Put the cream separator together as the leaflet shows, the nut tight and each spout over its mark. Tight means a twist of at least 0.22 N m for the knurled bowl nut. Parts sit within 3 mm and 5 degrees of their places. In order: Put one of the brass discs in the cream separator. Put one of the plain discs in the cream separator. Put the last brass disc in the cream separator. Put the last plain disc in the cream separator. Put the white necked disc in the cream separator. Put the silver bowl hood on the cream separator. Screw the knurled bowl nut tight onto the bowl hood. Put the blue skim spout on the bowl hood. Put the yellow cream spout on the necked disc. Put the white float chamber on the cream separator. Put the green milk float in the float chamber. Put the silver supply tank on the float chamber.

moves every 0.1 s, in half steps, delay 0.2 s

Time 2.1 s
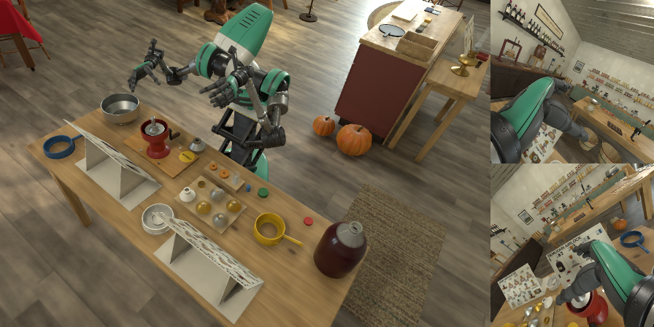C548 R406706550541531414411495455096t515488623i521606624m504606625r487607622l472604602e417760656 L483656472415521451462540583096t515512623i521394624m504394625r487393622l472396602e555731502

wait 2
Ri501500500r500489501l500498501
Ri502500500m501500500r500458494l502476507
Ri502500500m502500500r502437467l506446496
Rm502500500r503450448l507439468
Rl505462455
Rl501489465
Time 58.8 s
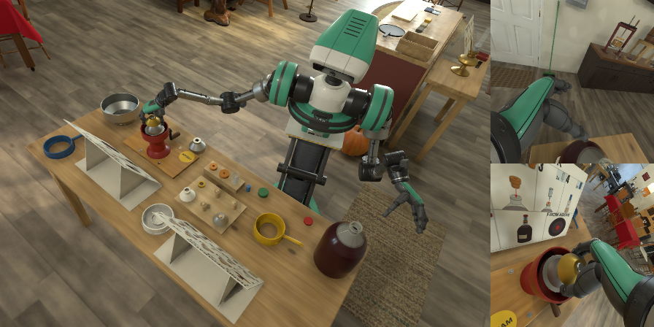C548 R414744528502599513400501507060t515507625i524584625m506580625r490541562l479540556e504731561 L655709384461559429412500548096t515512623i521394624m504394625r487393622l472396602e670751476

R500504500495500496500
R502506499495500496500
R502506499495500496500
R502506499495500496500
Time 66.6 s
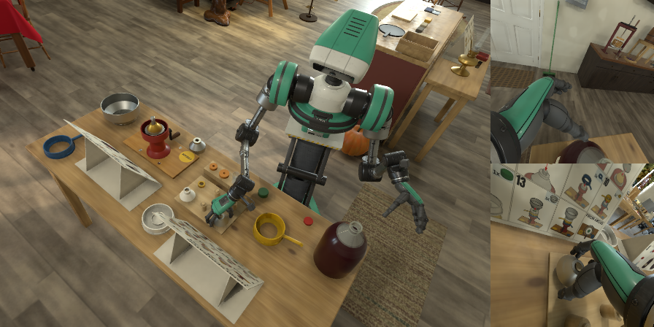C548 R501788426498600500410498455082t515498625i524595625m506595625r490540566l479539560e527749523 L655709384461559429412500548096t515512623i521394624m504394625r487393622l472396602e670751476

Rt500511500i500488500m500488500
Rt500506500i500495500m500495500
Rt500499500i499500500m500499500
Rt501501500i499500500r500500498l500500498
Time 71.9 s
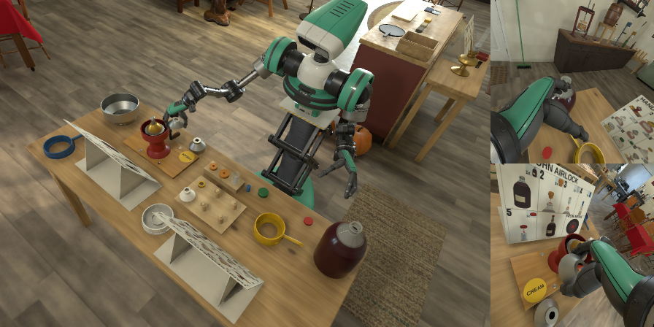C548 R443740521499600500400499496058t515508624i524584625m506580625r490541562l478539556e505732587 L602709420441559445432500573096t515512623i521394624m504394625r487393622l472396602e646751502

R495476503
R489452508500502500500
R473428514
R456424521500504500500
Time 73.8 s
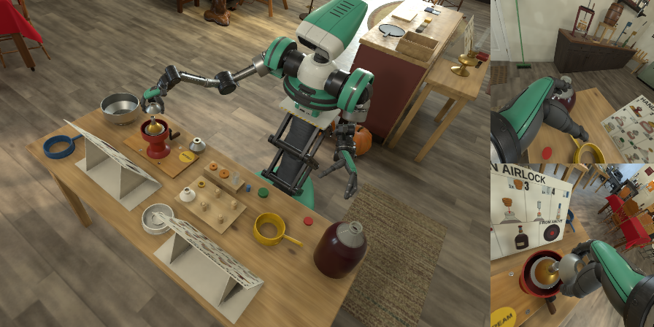C548 R415731534500600500400500506058t515508624i524584625m506580625r490541562l478539556e496719585 L602709420441559445432500573096t515512623i521394624m504394625r487393622l472396602e646751502

R501508484508500501500
R501516470516502501500
R501526460520502501500
R499532464520502501500
R500540476514500502500
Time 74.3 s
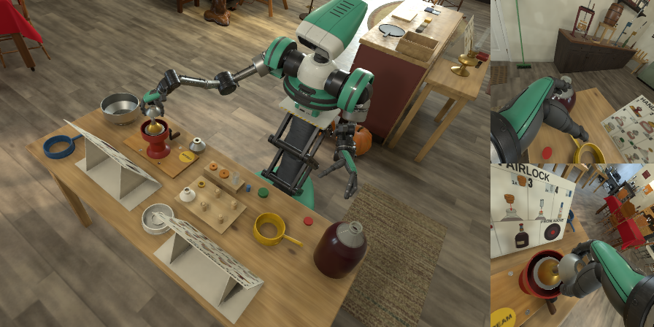C548 R415733531500600507400499507058t515508624i524584625m506580625r490541562l478539556e496718582 L602709420441559445432500573096t515512623i521394624m504394625r487393622l472396602e646751502

R500538490
R498528501
R496514505500500500500
R496508505
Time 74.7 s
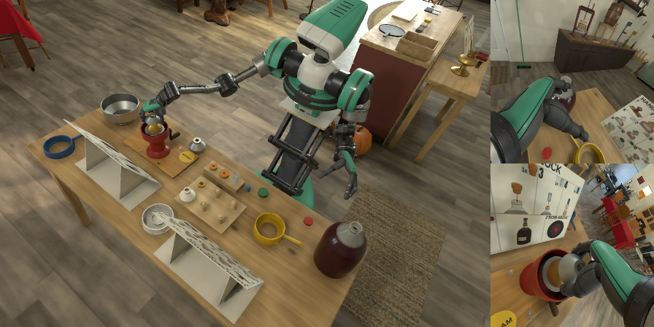C548 R415741527499599515400498507058t515508624i524584625m506580625r490541562l478539556e498716577 L602709420441559445432500573096t515512623i521394624m504394625r487393622l472396602e646751502

R498506504
R498504504
R498504504496500498500
R500504503491500494500
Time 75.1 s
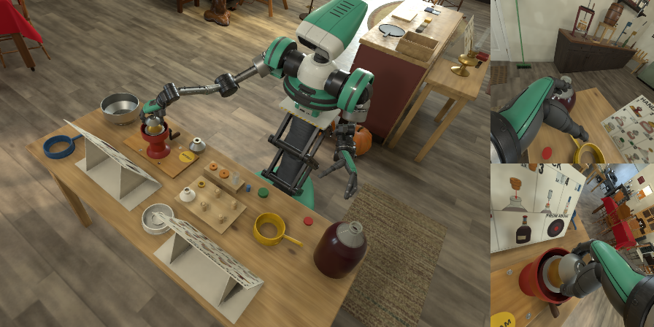C548 R414743528499599515400498507058t515508624i524584625m506580625r490541562l478539556e498717577 L602709420441559445432500573096t515512623i521394624m504394625r487393622l472396602e646751502

R502506499489500491500
R502502499491500494500
hold
hold
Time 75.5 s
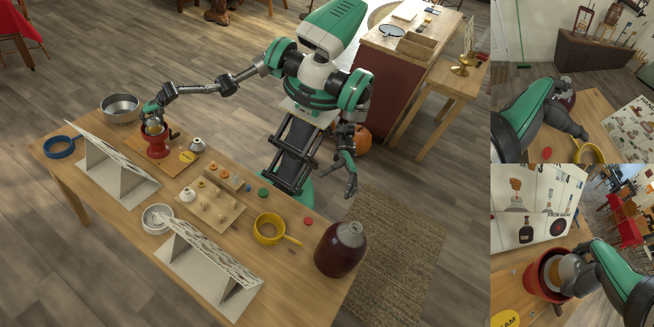C548 R414744528503600509400503507058t515508624i524584625m506580625r490541562l478539556e498717578 L602709420441559445432500573096t515512623i521394624m504394625r487393622l472396602e646751502

R500500500
hold
R502502499499500498500
R502504499498500497500
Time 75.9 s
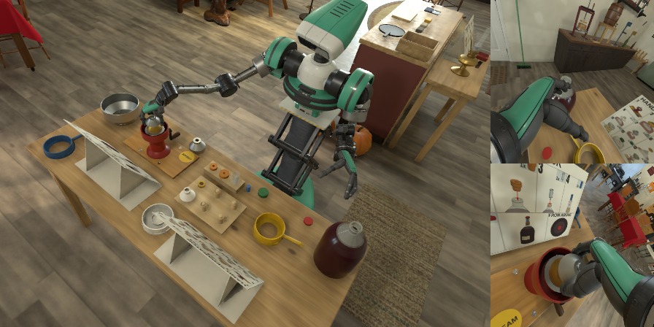C548 R414744528504600508400503507058t515508624i524584625m506580625r490541562l478539556e498718578 L602709420441559445432500573096t515512623i521394624m504394625r487393622l472396602e646751502

R502506499495500496500
R500506500495500496500
R500506500495500496500
R500506500495500496500
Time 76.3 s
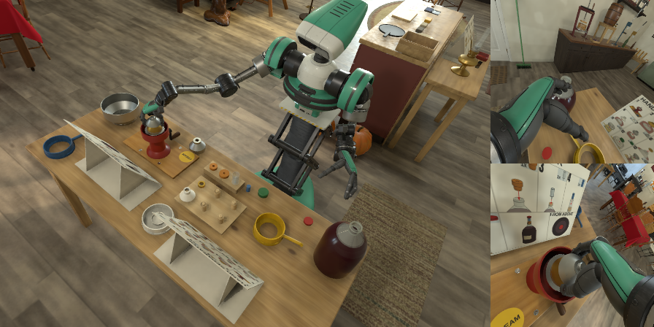C548 R415745527506600506400505507058t515509624i524584625m506580625r490541562l478539556e498718578 L602709420441559445432500573096t515512623i521394624m504394625r487393622l472396602e646751502

R503506500495500496500
R503506500495500496500
R501504502496500501500
R501504502497500507500
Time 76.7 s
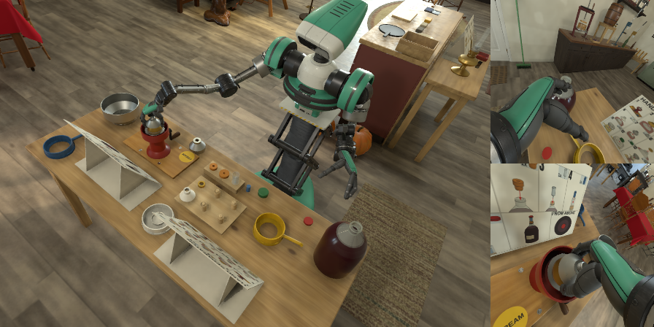C548 R415746527508600502401508507059t515509624i524584625m506580625r490541562l478539556e498718579 L602709420441559445432500573096t515512623i521394624m504394625r487393622l472396602e646751502

R500504503499500513500
R500502503500500514500t500502500
Rt500501500i500499500
R500500500t500499500i500501500m500501500
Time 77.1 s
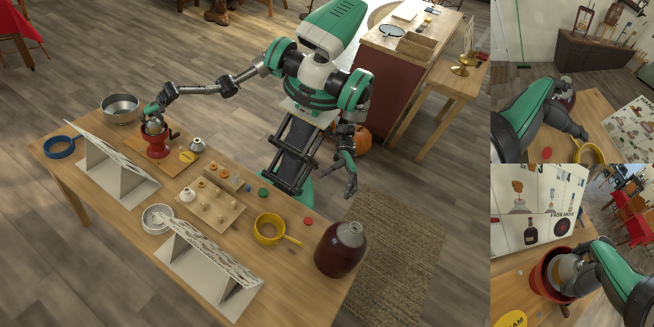C548 R414747527502600501400502507058t515509624i524584625m506580625r490541562l478539556e499721581 L602709420441559445432500573096t515512623i521394624m504394625r487393622l472396602e646751502

Rt500498500i500501500m500502500
Rt500498500i500502500m500503500
Rt500497500i500503500m500504500
Rt500494500i500506500m500508500r500500501l500500501
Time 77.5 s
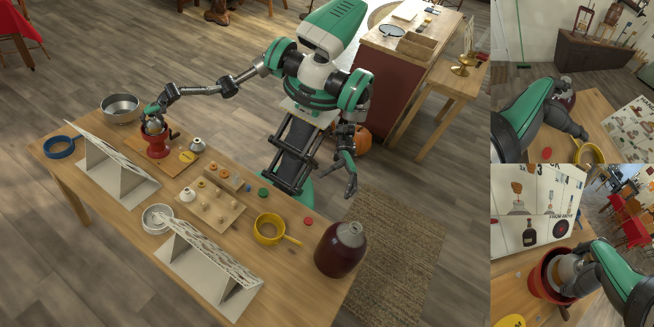C548 R414747528500600501400500507061t515507624i524585625m506581625r490541562l478539556e499722582 L602709420441559445432500573096t515512623i521394624m504394625r487393622l472396602e646751502

Rt500490500i500510500m500513500r500500502l500500502
Rt500488500i500510500m500515500
Rt500493500i500508500r500500502
Rl501500501
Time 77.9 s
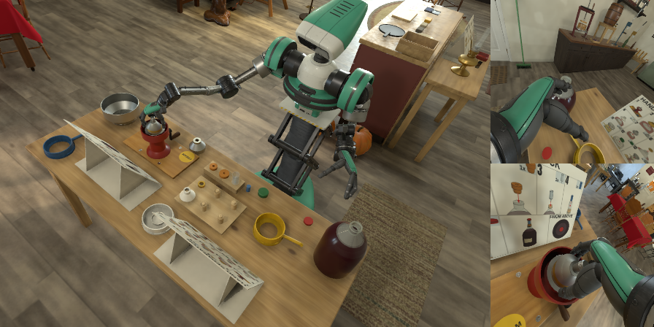C548 R414747528500600501400500507080t515499625i524594625m506593625r491541563l478539558e499722582 L602709420441559445432500573096t515512623i521394624m504394625r487393622l472396602e646751502

Rr500500502l501500501
Rr500499501
Rl500500501
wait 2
R500478500
R500454500
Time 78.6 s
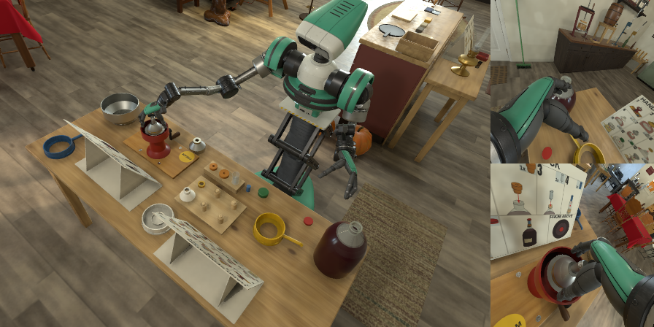C548 R414747527500600501400500507091t515494625i524600625m506600625r491540566l479539560e499722582 L602709420441559445432500573096t515512623i521394624m504394625r487393622l472396602e646751502

R500434500
R501430502
R500434500
R500448500
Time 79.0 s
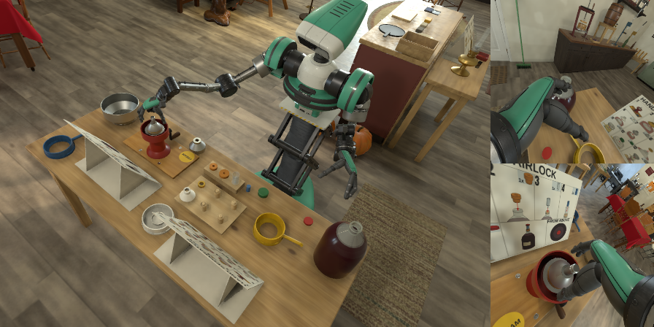C548 R414738527500600501400500507091t515494625i524600625m506600625r491540566l479539560e498720581 L602709420441559445432500573096t515512623i521394624m504394625r487393622l472396602e646751502

R500470500
hold
hold
hold
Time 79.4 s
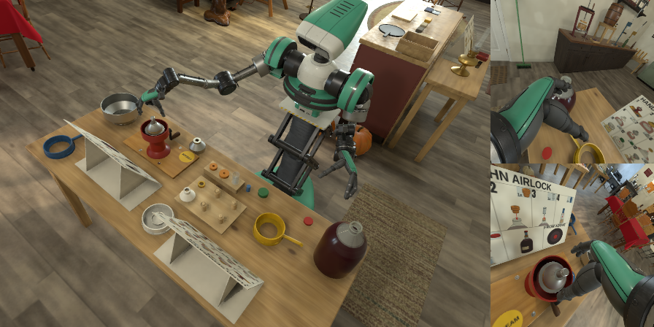C548 R414729527500600501400500507091t515494625i524600625m506600625r491540566l479539560e496715579 L602709420441559445432500573096t515512623i521394624m504394625r487393622l472396602e646751502

Ri499500500m500499500
Rt500498500i497502500m499486499
Rt500496499i494504499m499458484
Rt500495499i493504499m500448461
Rt500496499i494503499m501463455
Rm501486467
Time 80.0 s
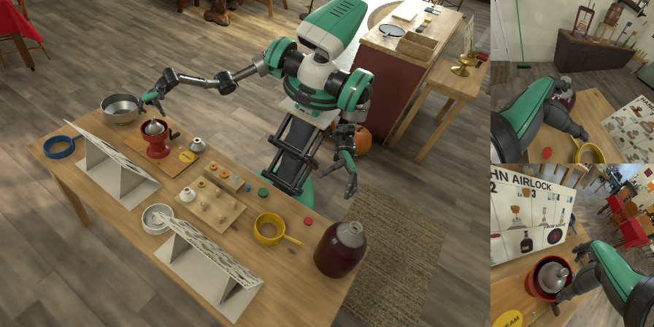C548 R414729527500600501400500507080t515491624i519603625m505569616r491540566l479539560e496715579 L602709420441559445432500573096t515512623i521394624m504394625r487393622l472396602e646751502

hold
Rm500499495
hold
R509502491496500501500t500505501i500490501e500504507
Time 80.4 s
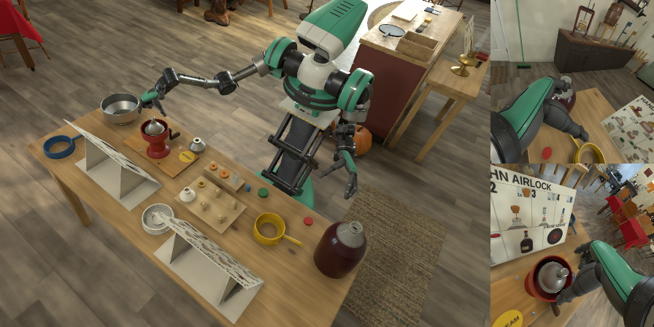C548 R414729527500600501400500507072t515488623i515605624m506544575r491540566l479539560e496715579 L602709420441559445432500573096t515512623i521394624m504394625r487393622l472396602e646751502

R522506475488500501500t500510501i500484501
R539514458480500502500t500514501i500485501
R554522441471500501500t500513500i500487500
R561528430467500501500t500512500i500487500
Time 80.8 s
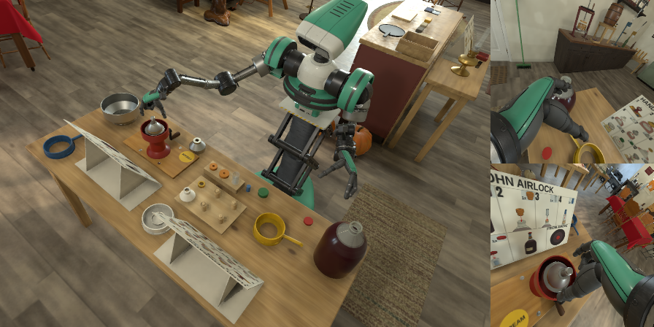C548 R418730523499600494400500507054t515498624i515590625m506543574r491540566l479539560e498718580 L602709420441559445432500573096t515512623i521394624m504394625r487393622l472396602e646751503

R562534428465500502500t500512500i500495500
R562540428465500502500t500511500i500495500
R563544429464500501500t500503500i500497500m500500499l500500499
R561550430466500500500i500498500m500501500l500499500
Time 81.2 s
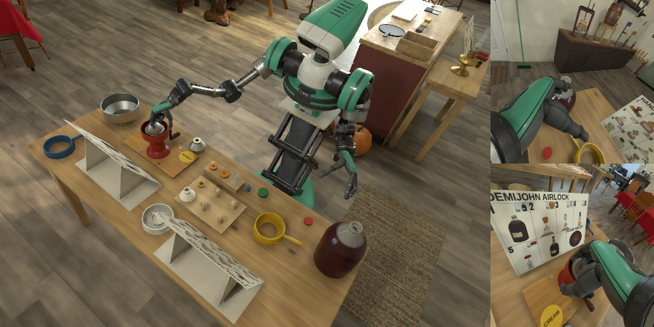C548 R429736509498596473400499507036t515511624i515580625m506543574r491540566l479539560e503727579 L602709420441559445432500573096t515512623i521394624m504394625r487393622l472396602e646751503

R559554432467500501500t500498500
R558558433468498503500t500503500i500497500m500500499r499501499l500500499
R557562435468500503500t500502500i500499500m500499500r499500500l500501500
R556568437470500502500t500503500i500498500
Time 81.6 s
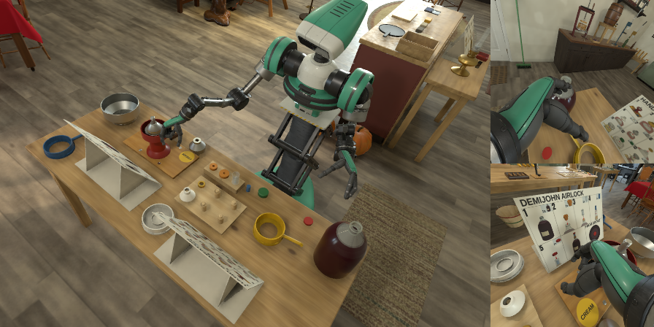C548 R441746494497587451400500507033t515513624i515578625m506544574r491540566l479538560e514738578 L602709420441559445432500573096t515512623i521394624m504394625r487393622l472396602e646751502

R554570438470500502500i500501500m500500501r500500501e541530513
R552572442471500501500e525522519
R548572447472500502500e515516519
R543564453477500502500e514510510
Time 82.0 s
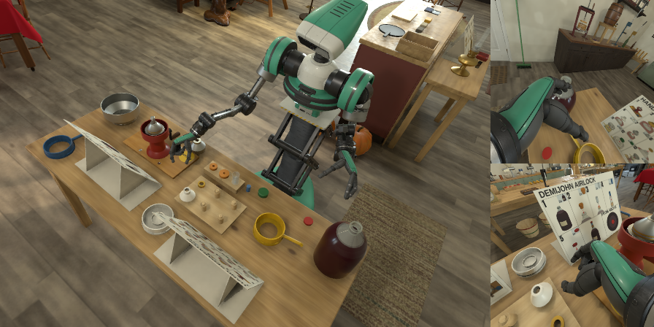C548 R452759480496574433400500506029t515516624i515577625m506543574r490540566l478539559e524745579 L602709420441559445432500573096t515512623i521394624m504394625r487393622l472396602e646751502

R532550463481500501500e506504505
R522532475488500501500e501502502
hold
R502502499497500500500
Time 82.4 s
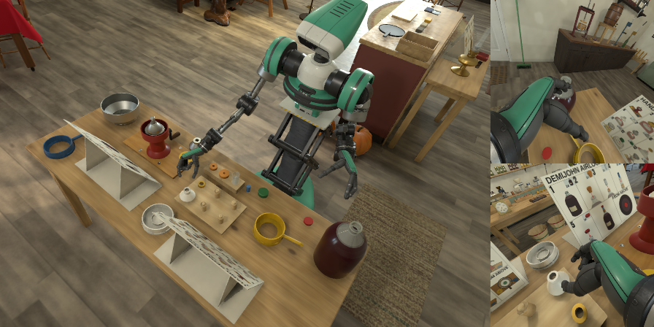C548 R460770470495563423400500507029t515516624i515577625m506543574r490540566l478540560e527748581 L602709420441559445432500573096t515512623i521394624m504394625r487393622l472396602e646751502

hold
hold
hold
R500500500
hold
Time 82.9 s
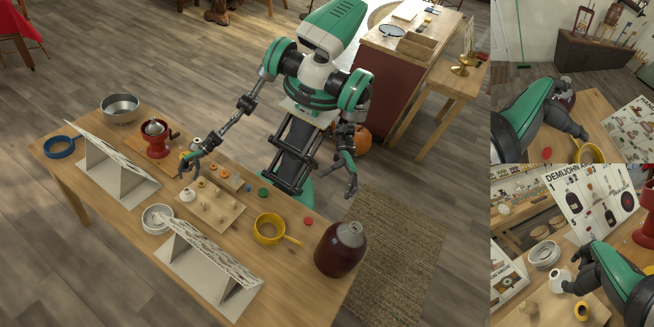C548 R461772470495562422400500507029t515516624i515577625m506543574r490540566l478540560e527748581 L602709420441559445432500573096t515512623i521394624m504394625r487393622l472396602e646751502

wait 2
R502500474
R502502447e480474458
R503510434e468462451
R497520443503500500500e469460456
R499532467e480472468
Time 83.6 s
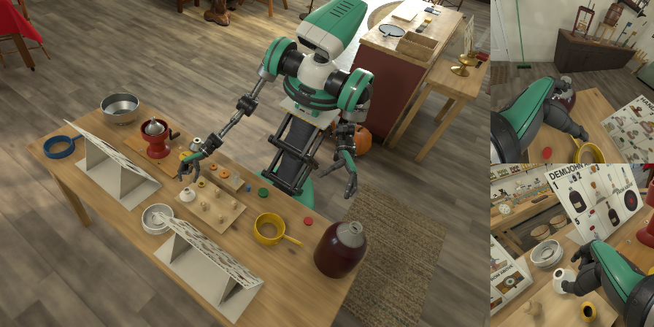C548 R461772464495562422400500506029t515516624i515577625m506543574r490540566l478540560e526746577 L602709420441559445432500573096t515512623i521394624m504394625r487393622l472396602e646751502

R499534488e491488484
R501526502e500498497
hold
R500500500
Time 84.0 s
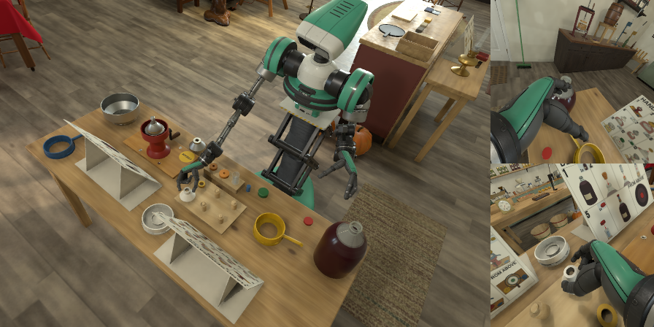C548 R461778457495563423400500507029t515516624i515577625m506543574r490540566l478540560e522740570 L602709420441559445432500573096t515512623i521394624m504394625r487393622l472396602e646751502

Rt500503500i500498500
Rt500508500i500492500
Rt500512500i500488500
Rt500502500i500497500
Rt500505499i500495499m500500499r500500499l501500499
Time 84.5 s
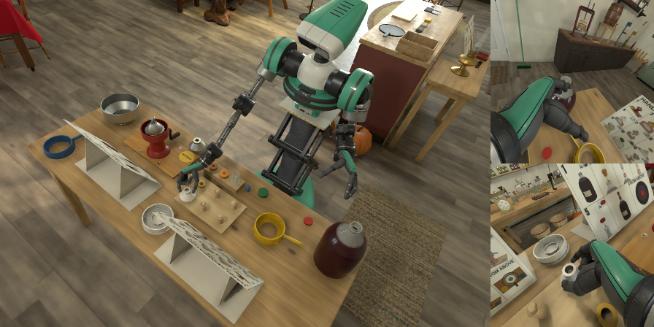C548 R461779457495563423400500506025t515519624i515575625m506543574r490540566l478540560e522740570 L602709420441559445432500573096t515512623i521394624m504394625r487393622l472396602e646751502

Rt501509498i501491498m500500497r500500497l501500497
Rt501513497i501488497
Rt501511498m500500497r500500497
Rm500500497r500500497l501500498
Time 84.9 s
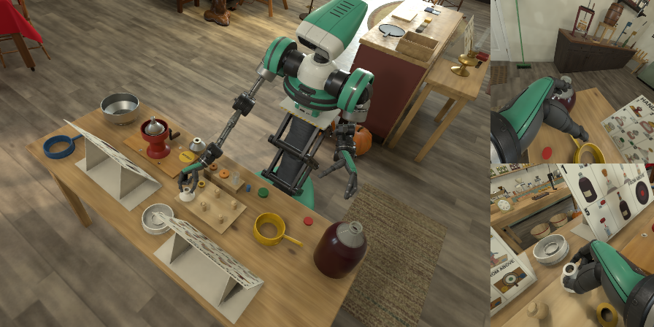C548 R461779457495563423400500506015t515526624i515567625m506543572r490540564l479540558e522740570 L602709420441559445432500573096t515512623i521394624m504394625r487393622l472396602e646751502

Rm500500497l501500498
Rm500500497r500500497l500500498
R500496500m500500497l500500498
R500478500m500500497r500501497l500500498
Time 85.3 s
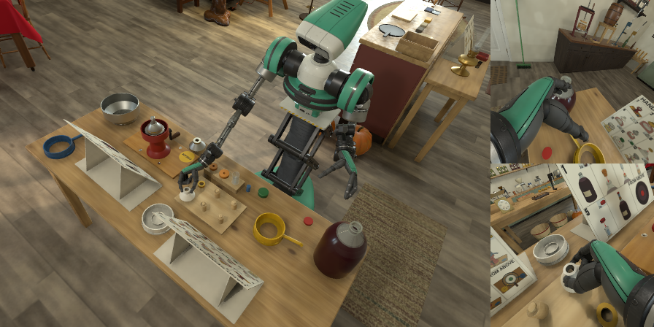C548 R461779457495563423400500506015t515526624i515567625m506544569r490540561l479540555e522740570 L602709420441559445432500573096t515512623i521394624m504394625r487393622l472396602e646751502

R498456501
R498442501i502490498m500500497r500501498l500501498
R500438503
R493436517498502501500
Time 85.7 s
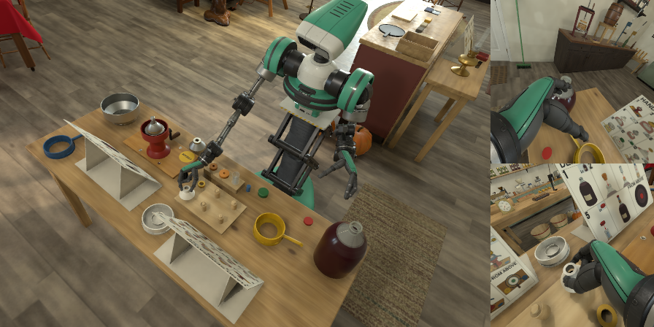C548 R461775457495563423400500507015t515526624i515567625m506544566r490541558l479540553e521740571 L602709420441559445432500573096t515512623i521394624m504394625r487393622l472396602e646751502

R484434536498506501500m500501499r500501499l500501499e480500534
R474432560500510500500
R468432576500514500500
R464432584500516500500m500501500r499502499
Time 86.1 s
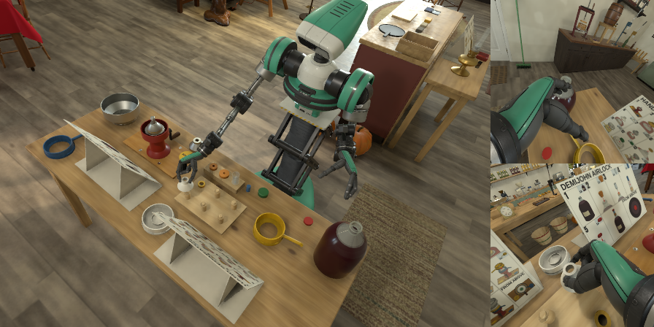C548 R459762460493563422400499509015t515526624i516567625m506544563r490541557l478541551e518740575 L602709420440559445432500573096t515512623i521394624m504394625r487393622l472396602e646751502

R462432585500516500500
R462432585500514500500e475494552
R462434585500514500500e475490552
R460434586500516500500e477488548
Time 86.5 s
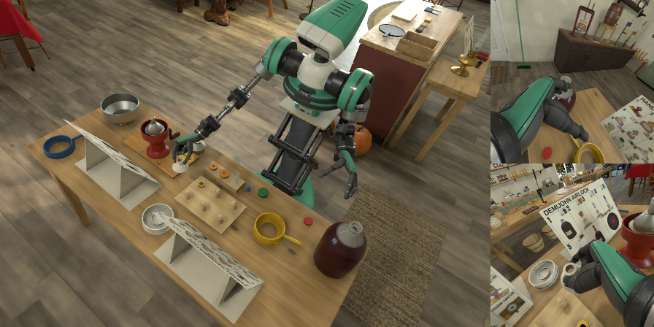C548 R452748476485563423402499519015t515526624i516567625m506545563r490543556l478542551e514741586 L602709420440559445432500573096t515512623i521394624m504394625r487393622l472396602e646751503

R460432586500516500500e479486544
R461436588500516500500e479486544
R461438591500516500500
R458446593500516500500
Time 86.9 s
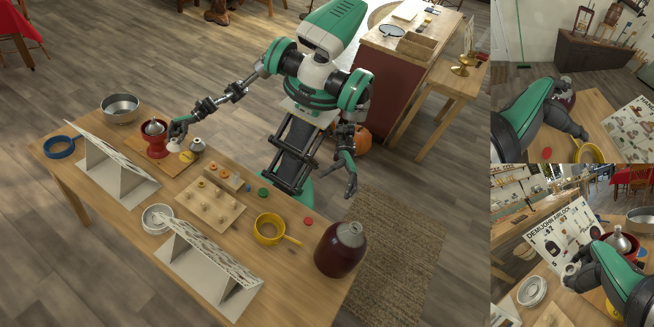C548 R444734494477562425404499529015t515526624i516567625m506545563r490543556l478542551e510738596 L602709420440559445432500573096t515512623i521394624m504394625r487393622l472396602e646751502

R457450596499518498500
R455460600499518498500
R455468600500518500500e494484551
R455482600500518500500e499488554
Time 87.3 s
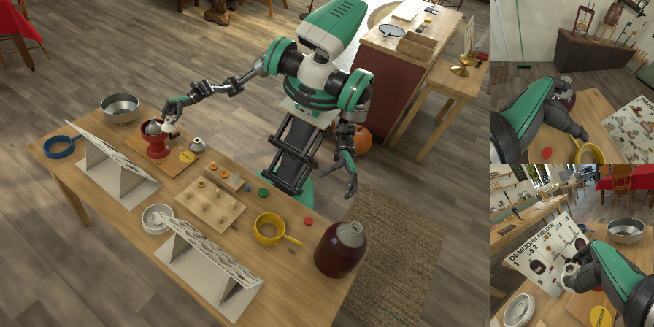C548 R436723513469562428408500540015t515526624i516567625m506545563r490543556l478542551e507736605 L602709420440559445432500573096t515512623i521394624m504394625r487393622l472396602e646751502

R457494596500518500500e506492550
R465504578500514500500
R474506557501512502500
R487508531
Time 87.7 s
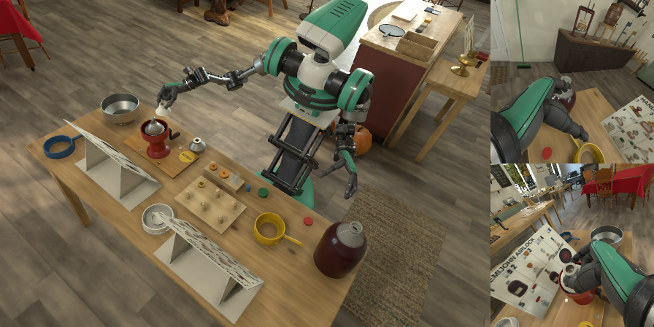C548 R427719534460562432414500551015t515526624i516567625m506545563r490543556l478542551e507734615 L602709420440559445432500573096t515512623i521394624m504394625r487393622l472396602e646751502

hold
hold
hold
hold
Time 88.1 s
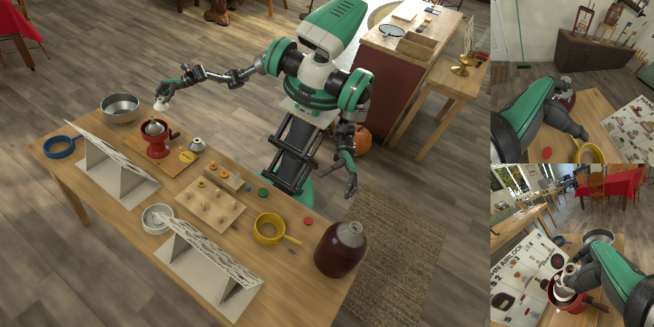C548 R423720542456562435417500555015t515526624i516567625m506545563r490543556l478542551e509734619 L602709420441559445432500573096t515512623i521394624m504394625r487393622l472396602e646751503

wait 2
R491504484501500504500
R484510467501500509500
R479516449502500513500
R477522443501500516500
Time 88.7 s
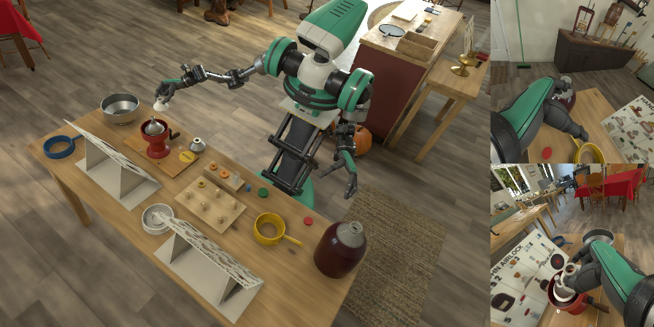C548 R422720541456562435417499555015t515526624i516567625m506545563r490543556l478542551e508734618 L602709420441559445432500573096t515512623i521394624m504394625r487393622l472396602e646751503

R478528452500500514500e498506472
R487532468501500512500e501506484
R494536485
R499534496
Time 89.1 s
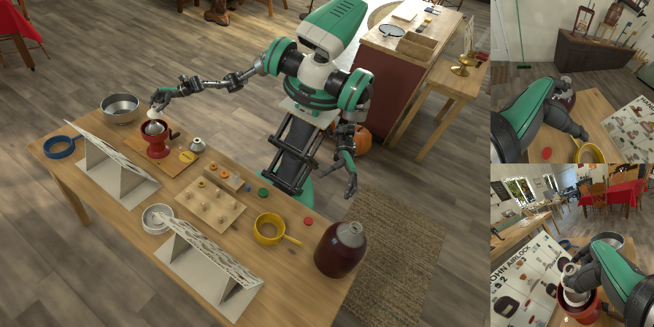C548 R418725530450558436417490555015t515526624i516567625m506545563r490543556l478542551e507735611 L602709420441559445432500573096t515512623i521394624m504394625r487393622l472396602e646751502

R496524501
R496512501
R494508499
R496506501
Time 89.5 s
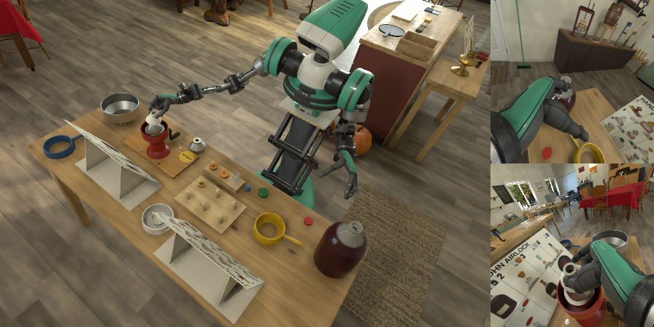C548 R416731528448557436418487555015t515526624i516567625m506545563r490543556l478542551e509737611 L602709420441559445432500573096t515512623i521394624m504394625r487393622l472396602e646751502

R496504501
R497504500500500497500
R497506500500500490500
R497504500501500484500
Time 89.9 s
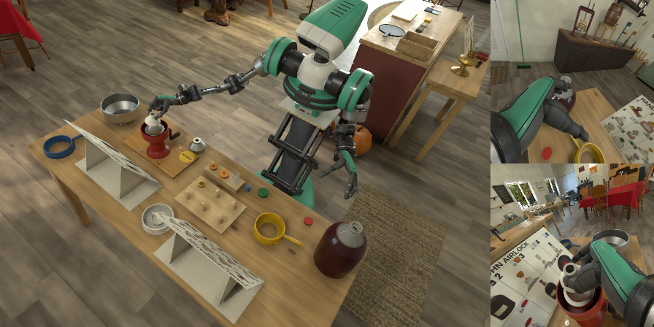C548 R415732528448557436418488555015t515526624i516567625m506545563r490543556l478542551e509737610 L602709420441559445432500573096t515512623i521394624m504394625r487393622l472396602e646751502

hold
R500500500
hold
hold
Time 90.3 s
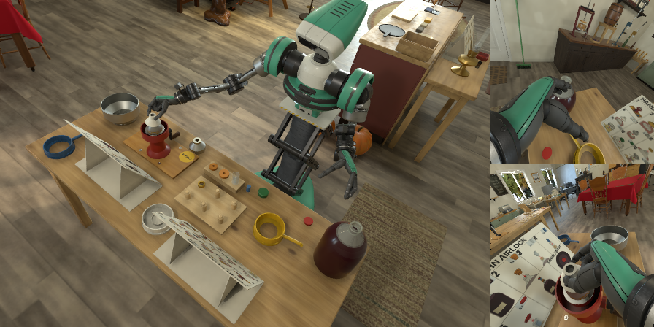C548 R415733528453561436417493555015t515526624i516567625m506545563r490543556l478542551e508736609 L602709420441559445432500573096t515512623i521394624m504394625r487393622l472396602e646751502

R500502500500500497500
R500504500501500494500
R498504501501500492500
R498504501501500492500
